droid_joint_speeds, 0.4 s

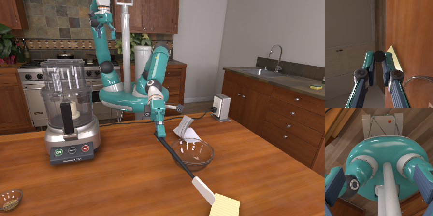R joints -58 24 63 -11 110 55, 302 41 452, 0 0 -100, 0 -100 0, 96. L joints 28 42 72 -129 17 28, 695 600 176, 73 53 -43, -34 -26 -90, 11. Torso joints 587. Camera 1192 840 493, -84 -40 -37, -44 90 3

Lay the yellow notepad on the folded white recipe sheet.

[0.00, 0.00, 0.00, 0.00, 0.00, 0.00, 0.00, 0.22, 0.16, -0.57, 0.02, -0.46, 1.11, 1.00, 0.000]
